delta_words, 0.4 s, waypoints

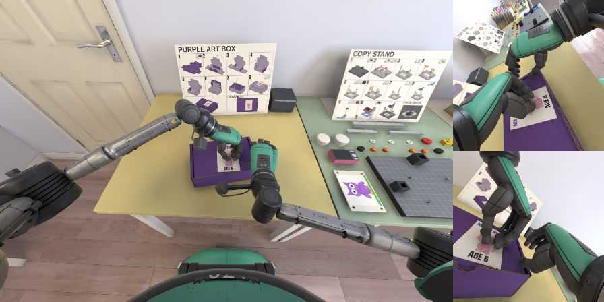R 96 427 313, 7 79 61, 11 -61 78, 25, tips 15 27 124, 21 66 125, 4 66 125, -13 66 121, -28 69 110. L 16 437 310, 5 100 -9, -98 3 -21, 7, tips 15 -35 124, 21 -58 125, 5 -56 124, -13 -59 121, -28 -61 109. Base. Head 0 45. Camera 1283, 0 79 61, 100 0 0

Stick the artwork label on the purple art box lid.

R right 1 down 5 away 1 tipaway 0 open 8t498493501i500499500m500500500r500500500l500500500 L down 7 away 10 ccw 3 open 2t498499501i500499500m499495503r500500500l500500500 B500500500
